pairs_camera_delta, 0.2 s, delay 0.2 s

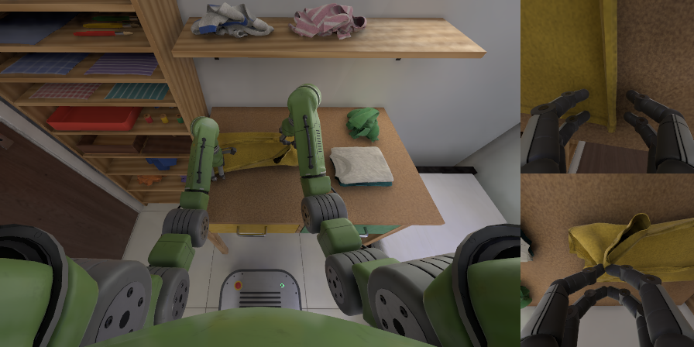R 121 -141 764, 0 23 97, -100 2 -1, 0, tips 18 -9 144, 18 5 143, -18 5 142, -18 -5 143. L -181 -12 826, 0 52 86, 15 85 -51, 52, tips 18 34 147, 18 -34 146, -18 -34 147, -18 34 147. Base. Head 0 57. Camera 1514, 0 -54 -84

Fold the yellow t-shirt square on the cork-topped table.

R: position x=+0 y=+0 z=+0 thumb thumb_x=+0 thumb_y=+20 thumb_z=-11 index index_x=+0 index_y=-27 index_z=-16 middle middle_x=+0 middle_y=-26 middle_z=-16 ring ring_x=+0 ring_y=+26 ring_z=-16 | L: position x=+0 y=+4 z=+6 rotation rx=-1.5 ry=+0.1 rz=+0.0 grip=+1 thumb thumb_x=+0 thumb_y=+1 thumb_z=-1 index index_x=+0 index_y=+0 index_z=+0 middle middle_x=+0 middle_y=-1 middle_z=-1 ring ring_x=+0 ring_y=+1 ring_z=-1
